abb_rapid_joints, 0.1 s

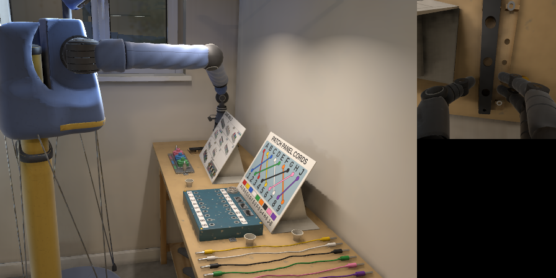R joints 91 7 -115 69 -67 9 73, 884 42 919, 0 -1 -100, 17 99 -1, 46, tips 0 -35 177, 15 34 178, -15 34 178. Torso joints 840. Base. Camera -225 -1920 1566, 45 85 -27, 89 -46 2
MoveAbsJ [90.9,6.8,-115.0,68.6,-67.3,9.4,73.2], vmax, fine, tool0;
g_MoveTo 46.3;
Set_thumb [0.0,-35.1,176.6];
Set_index [15.2,33.5,178.1];
Set_middle [-15.2,33.8,178.4];
Set_torso [840.3];
Set_base [0.0,0.0,0.0];

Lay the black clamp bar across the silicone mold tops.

MoveAbsJ [90.4,6.7,-115.1,68.1,-67.1,9.1,72.9], vmax, fine, tool0;
g_MoveTo 46.4;
Set_thumb [0.0,-35.2,176.6];
Set_index [15.2,33.7,178.1];
Set_middle [-15.2,34.1,178.3];
